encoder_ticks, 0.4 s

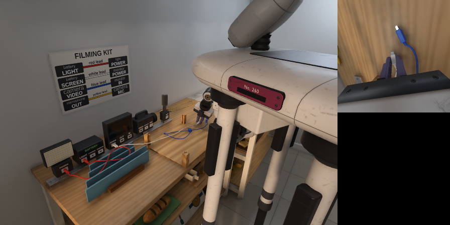R joints 87 80 -85 126 72 -83 98, 671 -158 18, 35 1 -94, -81 -50 -31, 13. Torso joints 549. Base. Camera -280 520 606, 82 -40 -42, -43 -90 1
3041,2955,1077,3486,2868,1101,3163,13,549,0,0,2048

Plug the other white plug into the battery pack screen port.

2926,3019,1058,3407,2922,985,3188,13,549,0,0,2048
